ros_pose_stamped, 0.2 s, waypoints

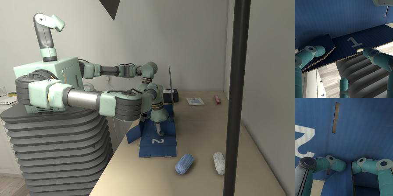R 527 -27 780, 14 -1 -99, 38 92 4, 5, tips 0 -5 129, 5 11 127, -8 10 127. L 414 129 870, -28 -29 -91, 30 -93 20, 81, tips 0 48 146, 44 -23 147, -42 -24 147. Base. Camera 477 -877 1273, -2 95 -32, 100 -1 -9
right_pose: {position: {x: 0.5266, y: -0.0268, z: 0.7796}, orientation: {x: 0.196, y: 0.978, z: 0.007, w: 0.071}}
right_gripper: {position: 0.0047}
right_thumb: {thumb_x: 0.0000, thumb_y: -0.0052, thumb_z: 0.1294}
right_index: {index_x: 0.0050, index_y: 0.0114, index_z: 0.1272}
right_middle: {middle_x: -0.0085, middle_y: 0.0104, middle_z: 0.1266}
left_pose: {position: {x: 0.4143, y: 0.1295, z: 0.8695}, orientation: {x: 0.969, y: 0.133, z: -0.164, w: 0.125}}
left_gripper: {position: 0.0813}
left_thumb: {thumb_x: 0.0000, thumb_y: 0.0483, thumb_z: 0.1465}
left_index: {index_x: 0.0436, index_y: -0.0227, index_z: 0.1471}
left_middle: {middle_x: -0.0419, middle_y: -0.0243, middle_z: 0.1467}
base: {forward: 0.0000, left: 0.0000, turn_left: 0.000}

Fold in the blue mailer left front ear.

right_pose: {position: {x: 0.5256, y: -0.0282, z: 0.7619}, orientation: {x: 0.197, y: 0.979, z: 0.004, w: 0.059}}
right_gripper: {position: 0.0000}
right_thumb: {thumb_x: 0.0000, thumb_y: 0.0065, thumb_z: 0.1229}
right_index: {index_x: -0.0001, index_y: -0.0002, index_z: 0.1206}
right_middle: {middle_x: -0.0029, middle_y: 0.0021, middle_z: 0.1212}
left_pose: {position: {x: 0.4127, y: 0.1281, z: 0.8683}, orientation: {x: 0.969, y: 0.130, z: -0.166, w: 0.125}}
left_gripper: {position: 0.0798}
left_thumb: {thumb_x: 0.0000, thumb_y: 0.0481, thumb_z: 0.1462}
left_index: {index_x: 0.0406, index_y: -0.0227, index_z: 0.1471}
left_middle: {middle_x: -0.0419, middle_y: -0.0242, middle_z: 0.1468}
base: {forward: -0.0001, left: -0.0001, turn_left: 0.000}
